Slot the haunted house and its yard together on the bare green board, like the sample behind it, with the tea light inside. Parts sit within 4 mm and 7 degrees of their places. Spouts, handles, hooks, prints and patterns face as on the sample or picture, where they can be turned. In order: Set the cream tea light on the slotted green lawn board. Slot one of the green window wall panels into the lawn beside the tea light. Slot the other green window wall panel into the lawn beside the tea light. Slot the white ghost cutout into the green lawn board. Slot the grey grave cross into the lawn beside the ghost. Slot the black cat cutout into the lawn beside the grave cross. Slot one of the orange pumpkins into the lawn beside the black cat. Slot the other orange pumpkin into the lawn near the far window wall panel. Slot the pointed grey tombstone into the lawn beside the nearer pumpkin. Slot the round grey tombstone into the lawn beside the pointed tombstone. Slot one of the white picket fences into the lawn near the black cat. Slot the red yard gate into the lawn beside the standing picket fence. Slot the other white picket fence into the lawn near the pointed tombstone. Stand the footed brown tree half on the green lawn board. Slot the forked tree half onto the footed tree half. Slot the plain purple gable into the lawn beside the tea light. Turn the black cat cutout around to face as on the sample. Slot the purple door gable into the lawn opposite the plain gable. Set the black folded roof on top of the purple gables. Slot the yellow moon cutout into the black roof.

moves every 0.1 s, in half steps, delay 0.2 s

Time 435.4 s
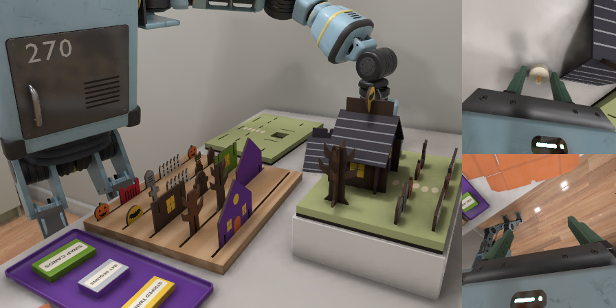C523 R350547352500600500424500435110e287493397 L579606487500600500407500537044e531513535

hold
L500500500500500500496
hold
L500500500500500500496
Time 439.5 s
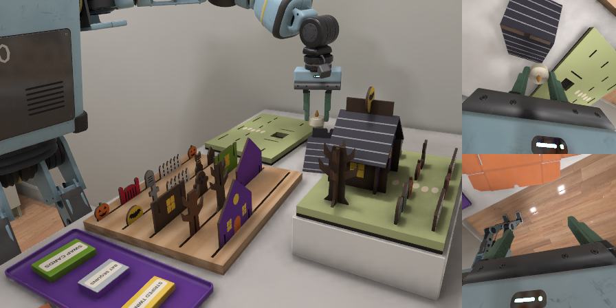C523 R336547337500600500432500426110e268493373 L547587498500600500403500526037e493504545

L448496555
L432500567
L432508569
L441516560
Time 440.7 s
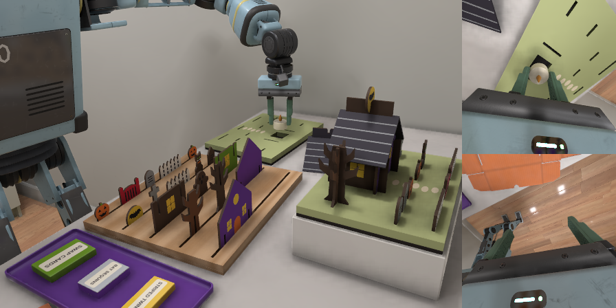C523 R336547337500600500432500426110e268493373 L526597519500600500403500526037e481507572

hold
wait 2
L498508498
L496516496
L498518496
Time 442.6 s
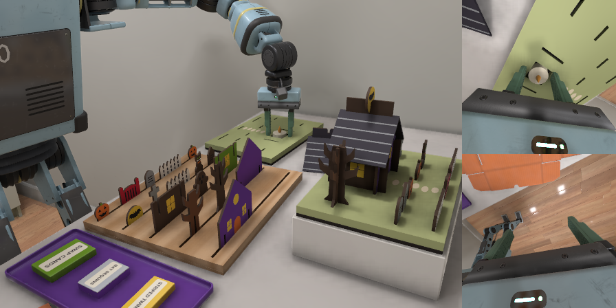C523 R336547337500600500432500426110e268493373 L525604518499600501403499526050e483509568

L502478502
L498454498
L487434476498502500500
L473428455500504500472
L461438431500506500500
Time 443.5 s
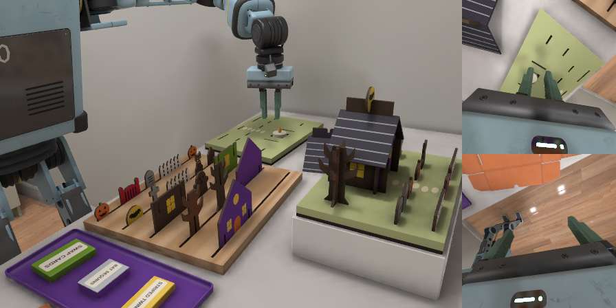C523 R336547337500600500432500426110e268493373 L519587507500600500404500529023e483506568

L444480403500506500500e532486429
L442484403500506502500e531488423
L442482403500506502500e525488420
L444484405498506500500e521488416
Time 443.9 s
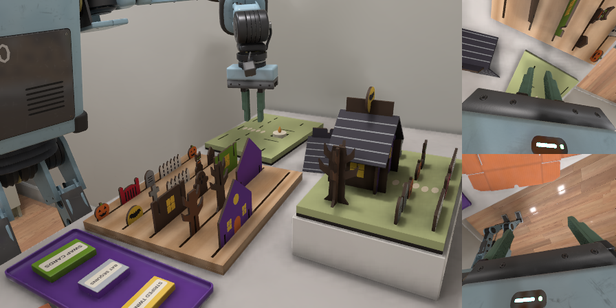C523 R336547337500600500432500426110e268493373 L506581486500600501406500533022e490502555

L444488403498506500500e518488411
L442494405500506500500e513494403
L445486401500508500500e505492400
L442494405500508502500e499496399
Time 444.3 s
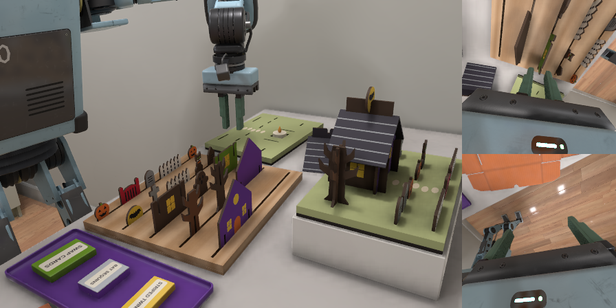C523 R336548337500600500432500426110e268494373 L492578463500600501408499538022e495499536

L442498405498506502500e493500401
L444498403498506500500e487502400
L444502403500506500500e479504397
L444510405500506500500e473510398
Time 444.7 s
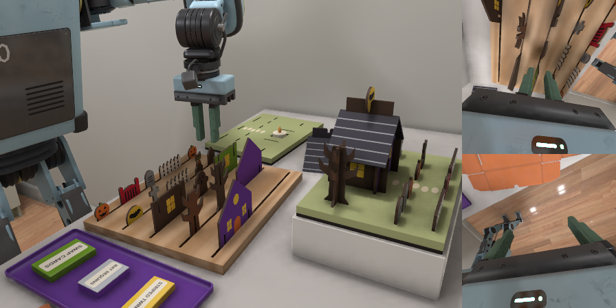C523 R336547337500600500432500426110e268493373 L480576441499600501410499543022e495498513

L446516409498506500500e468516406
L457530431498504500500
L473540455498504500500
L488540479
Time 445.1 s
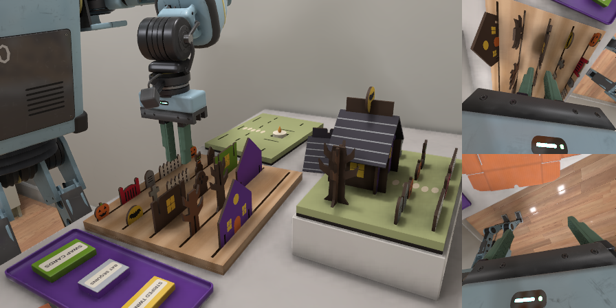C523 R336547337500600500432500426110e268493373 L467578420500600501412499547022e489500491

L499532494
L502518500
hold
hold
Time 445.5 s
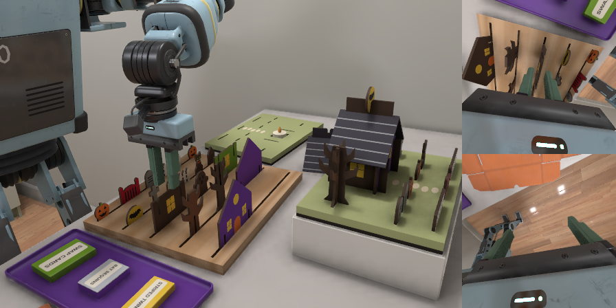C523 R336547337500600500432500426110e268493374 L464586414500600500413500549022e486506484

hold
hold
L500518504502498500500
L497538508502498498500
L497544506
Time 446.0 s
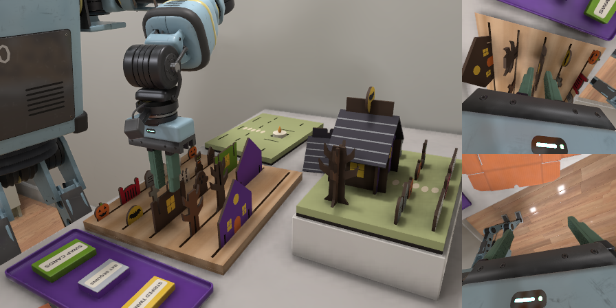C523 R336547337500600500432500426110e268493373 L464587414500600500413500549022e486507484

L500536502
L500520500e496506496
L500508500
hold
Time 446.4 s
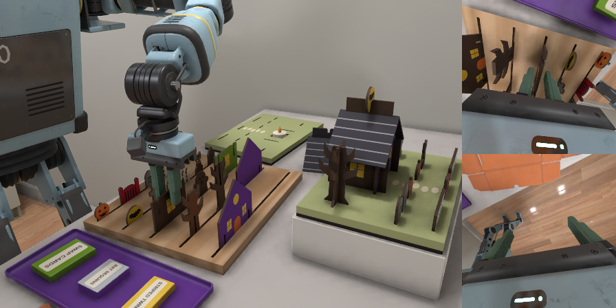C523 R336547337500600500432500426110e268493373 L463595415500600501412500548022e485511483

L500502502500498500478
hold
hold
hold
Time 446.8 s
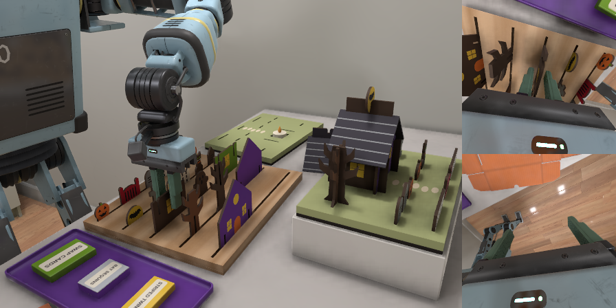C523 R336547337500600500432500426110e268493373 L463596415500600501412500547016e485511483

hold
hold
L500478500
L502452502
L510430517500494500500
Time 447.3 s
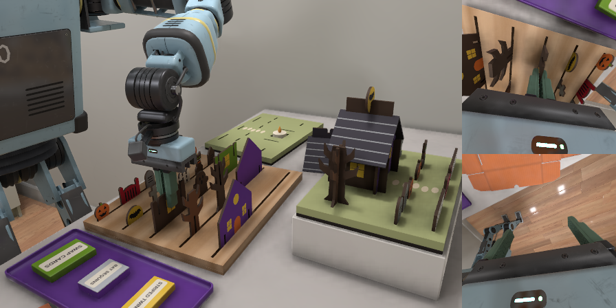C523 R336547337500600500432500426110e268493373 L463596415500600501412500547004e485511483

L520420536500484502500e521448545
L534428558500474502500
L544444575500468500500
L551462586502464500500
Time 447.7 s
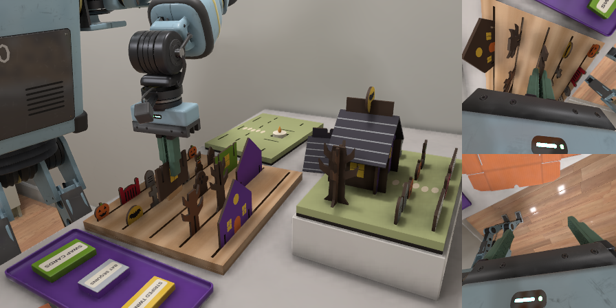C523 R336547337501600500432500426110e268493373 L467580421500600500408500540004e488503489

L554470591502460500500e521478597
L554482593500460500500e515482598
L554488593500460500500
L554494593500460500500
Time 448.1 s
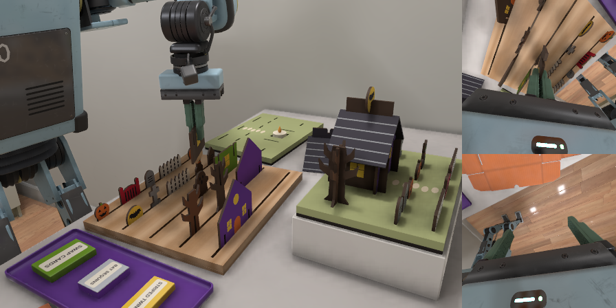C523 R336547337500600500432500426110e268493373 L478572440500600500401500512004e494496509

L556496593500460500500
L556502595502460500500
L554506595502460500500e484506593
L554508593500460500500e478506588
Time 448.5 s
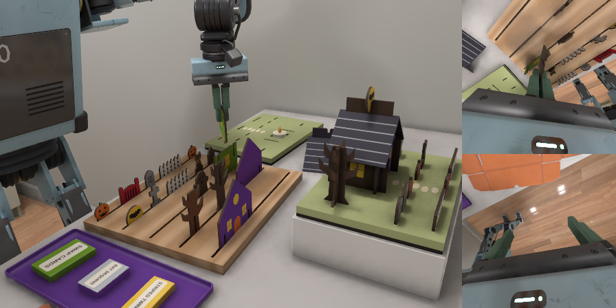C523 R336547337500600500432500426110e268493374 L490571460500600500402500481004e495496532

L554510593500460500500
L554518593502460500500
L554520593500460500500
L554524593500460500500
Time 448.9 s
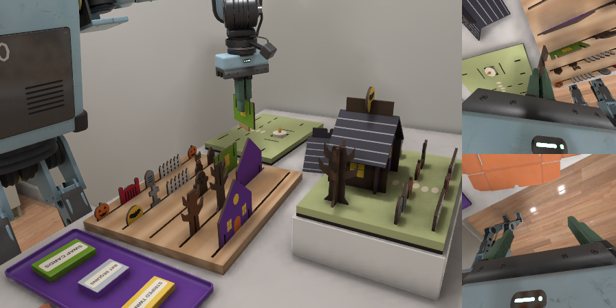C523 R336547337500600500432500426110e268493373 L502573481499600500412500452004e490499553

L553528588500462498500
L546532578502468498500
L539534565502472500500
L527536545500480500500
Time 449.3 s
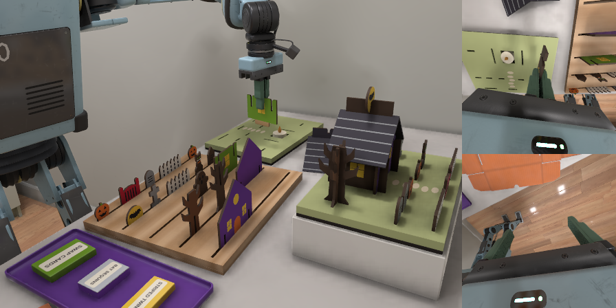C523 R336547337500600500432500426110e268493373 L514579501500600500430500429004e484503567

L517536528500488498500
L507532513
L502526502
L500522500500500500500
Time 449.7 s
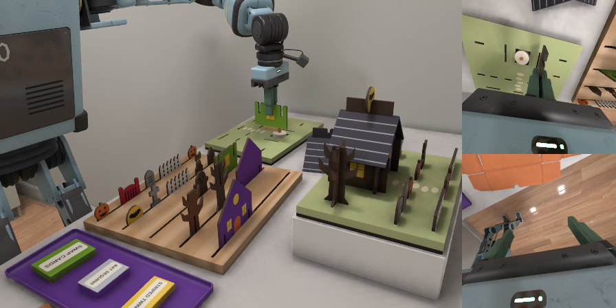C523 R336547337500600500432500426110e268493373 L519586510500600501440500420004e481505571

L500516500
hold
hold
hold
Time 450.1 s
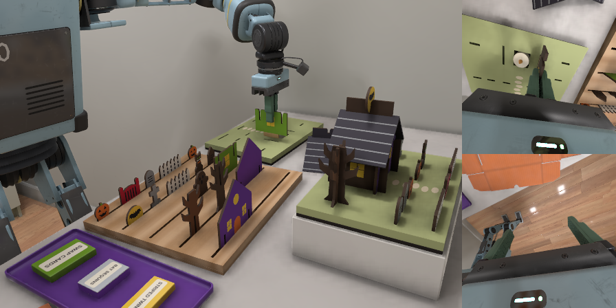C523 R336547337500600500432500426110e268493373 L519591510500600501440500420004e482506570

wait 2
L500510500
L500518500500500502500
L498520500
L500518500
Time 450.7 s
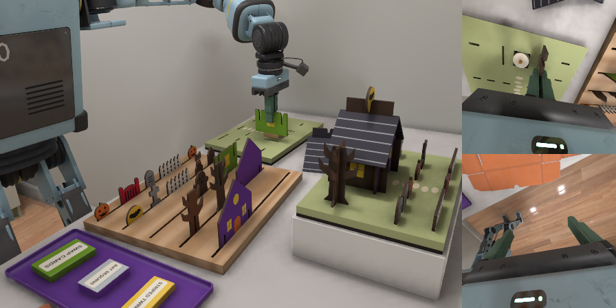C523 R336547337500600500432500426110e268493373 L519591510500600500440500420004e482506570

L500520500
L500518500e505496494
L500512500
hold
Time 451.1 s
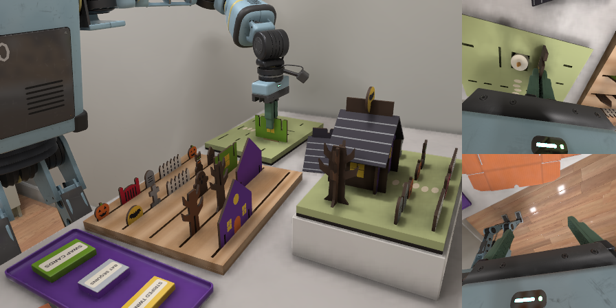C523 R336547337500600500432500426110e268493373 L519596510499600501440500420004e483507569

hold
hold
hold
L500506500498500500514
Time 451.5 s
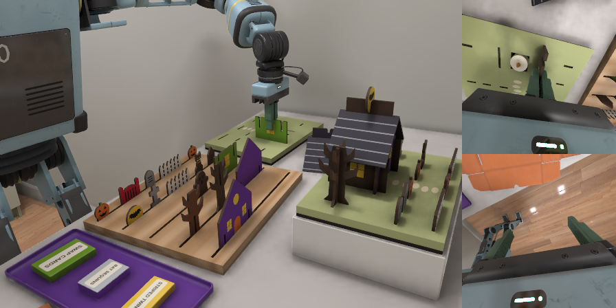C523 R336547337500600500432500426110e268493373 L519596510499600501440500420004e483507568

L500502500
hold
L500498500500500500500
hold
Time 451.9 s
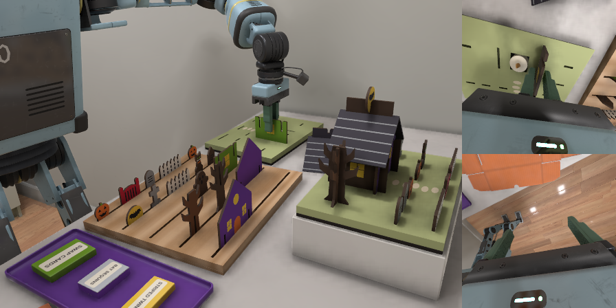C523 R336547337500600500432500426110e268493373 L519597510499600500440499420018e483507568

hold
hold
L500478500
L498452498500498500504
L490428485500484500500
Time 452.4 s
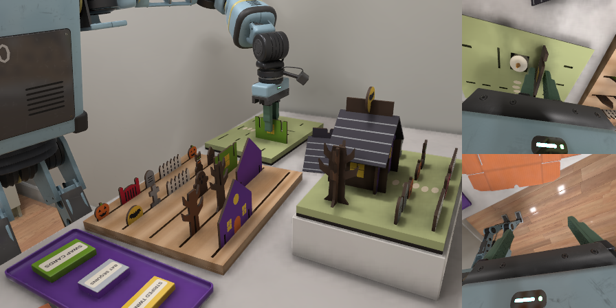C523 R336547337500600500432500426110e268493373 L519596510499600500440500420018e483507568

L479420468500468500500
L470434446500448500500
L459454431500432500500
L454470424500424500500e525482458
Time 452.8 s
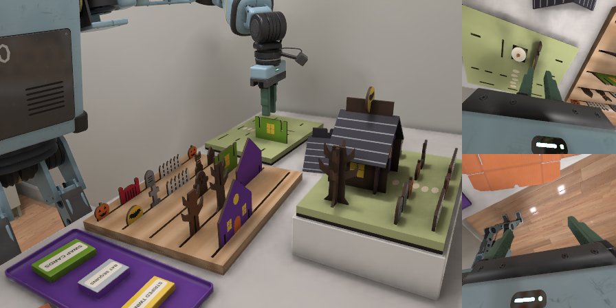C523 R336547337500600500432500426110e268493373 L517582506500600500451500413022e481505571

L452480422500422500500e528480451
L452486424500422500500e529484443
L454494424500424500500e527488441
L454498424498424500500e525488436
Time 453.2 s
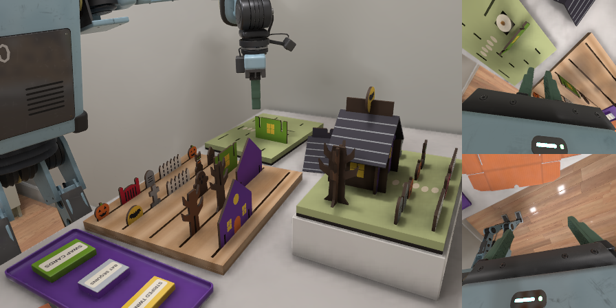C523 R336547337500600500432500426110e268493373 L507574490500600500503500400022e486501563

L452506424498422500500
L452516424500422500500
L458524427500426500500
L468544448500444500500
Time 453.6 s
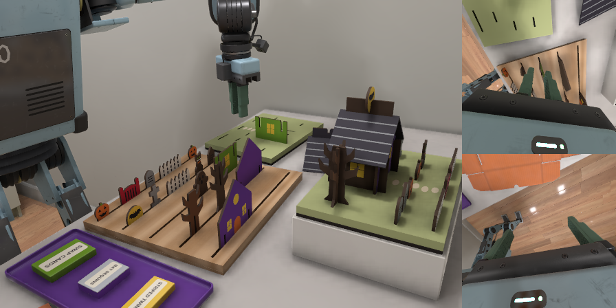C523 R336547337500600500432500426110e268493373 L496574474500600501558500418022e492499548

L479552468500464500500e507516455
L491546487e503512474
L498532496498496500500
L500520500
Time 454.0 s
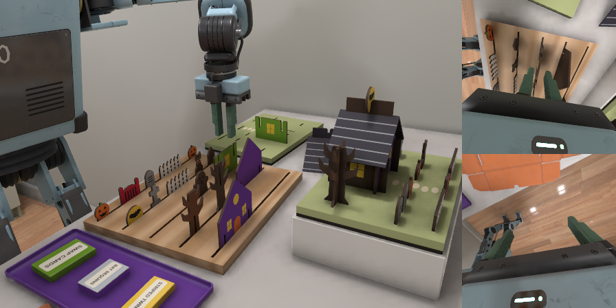C523 R336547337500600500432500426110e268493373 L489583462500600502587501450022e495501534

hold
hold
hold
L500518500
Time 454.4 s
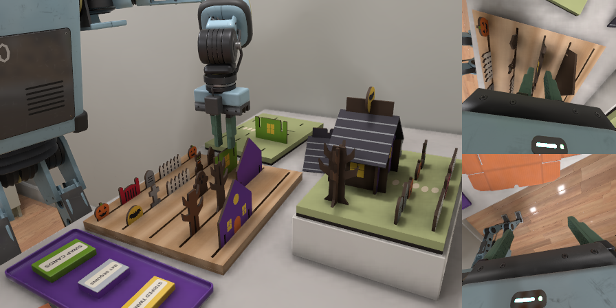C523 R336547337500600500432500426110e268493373 L489587462500600501587500452022e495503532

L500536500498500502500
L500540500
L502534500
L500520500
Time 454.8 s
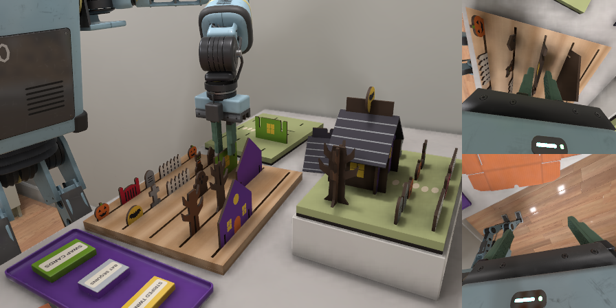C523 R336547337500600500432500426110e268493373 L489592462500600500587501451022e495505532

hold
L500500500
L500500500500500500478
hold
hold
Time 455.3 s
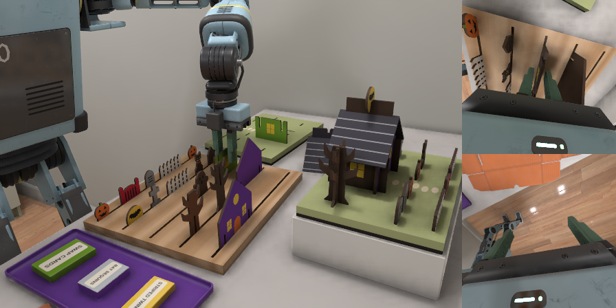C523 R336547337500600500432500426110e268493373 L489596461500600500587500451022e495507531

hold
hold
hold
L500478500
L504456504500502500500
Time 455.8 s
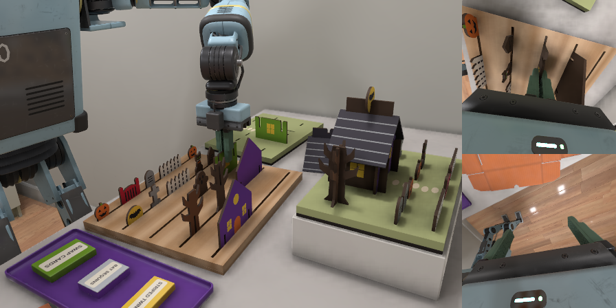C523 R336547337500600500432500426110e268493373 L489596462500600500587500451004e495507531

L517442526500518500500e496468540
L531438550500536500500
L543442567500548500500
L550452576500556500500
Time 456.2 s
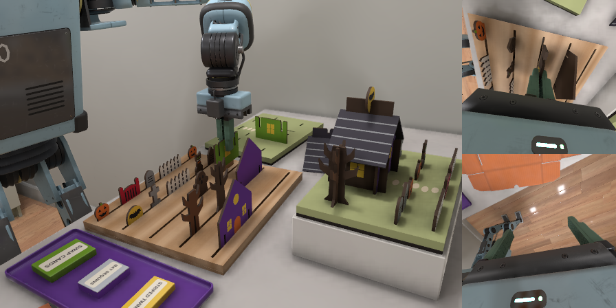C523 R336547337500600500432500426110e268493373 L490588464500600500584500446004e495503535

L553462582502560500500
L555470585502562500500
L555476587500564500500
L555480587500564500500
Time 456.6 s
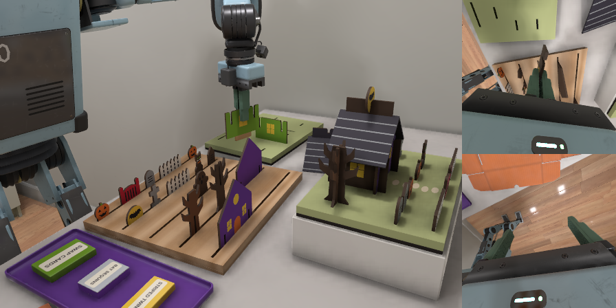C523 R336547337500600500432500426110e268493373 L501577480500600500556500417004e490501554

L557484587502564498500
L557490587502566498500
L557496589500566498500
L557504589500566500500
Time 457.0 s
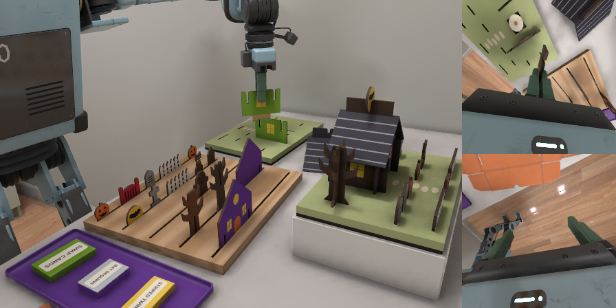C523 R336547337500600500432500426110e268493373 L513572499499600500511500401004e483503568

L555514587502566500500
L551526580502562498500
L540544561500546498500
L526554539500530498500
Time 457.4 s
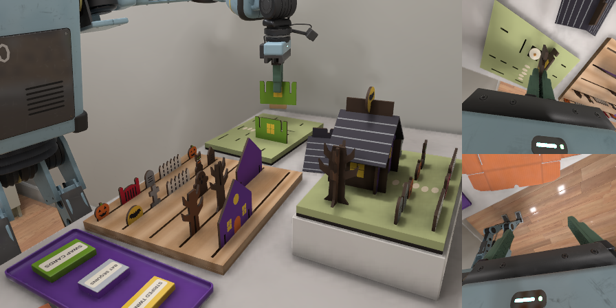C523 R336547337500600500432500426110e268493373 L526573518499600500462499407004e477505576

L514552520502516498500
L506544505
L500534498500500500500
L498526498
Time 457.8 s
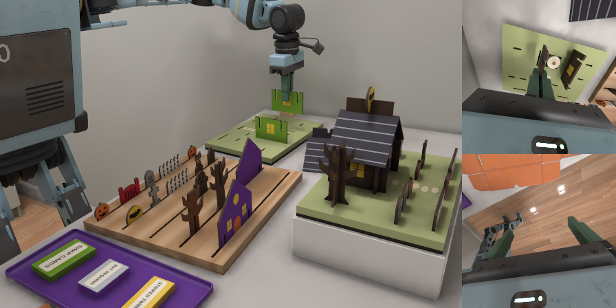C523 R336547337500600500432500426110e268493373 L532583528500600500441500420004e477506577

L498520500
L500514500
hold
L500502500
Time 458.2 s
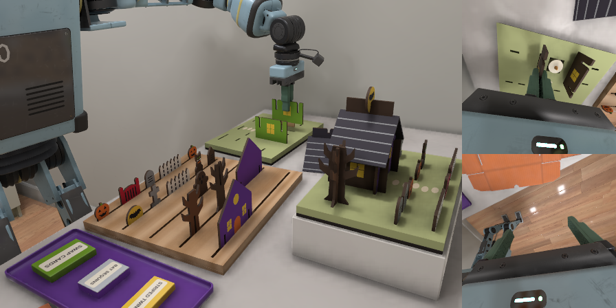C523 R336547337500600500432500426110e268493373 L532590528500600500441500420004e478507575

hold
hold
hold
L500508500
L500518500
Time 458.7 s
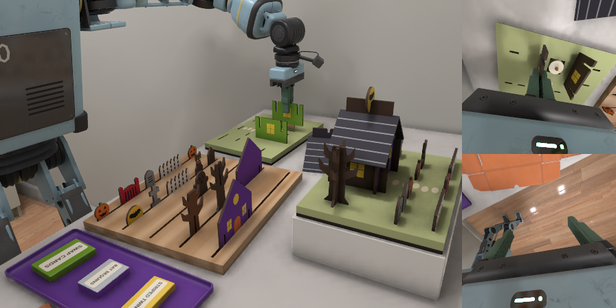C523 R336547337500600500432500426110e268493373 L532591528500600500441500420004e478507575

L500522500
L500520500
L500518500
L500518500
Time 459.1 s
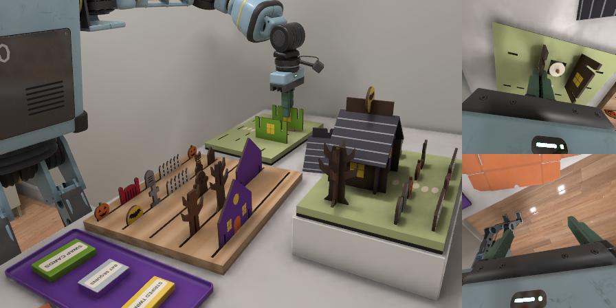C523 R336547337500600500432500426110e268493373 L532594528500600500441500420004e479508574

L500514500
hold
hold
hold
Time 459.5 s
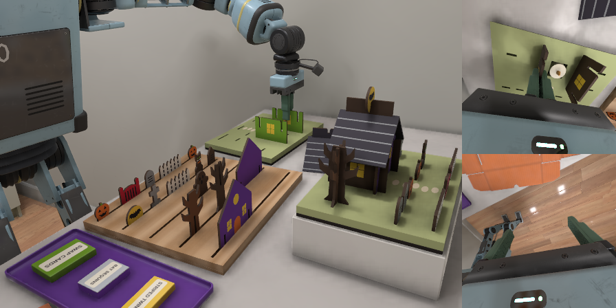C523 R335547337500600500432500426110e268493373 L532596528500600500441500419004e480508573

L500506500500502502514
L500502500
hold
hold
hold
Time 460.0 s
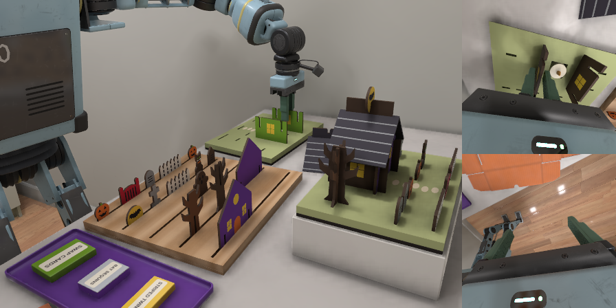C523 R336547337500600500432500426110e268493373 L532596528499600500440500420018e480508573

hold
hold
L500478500
L498454496
L488436481500508500500
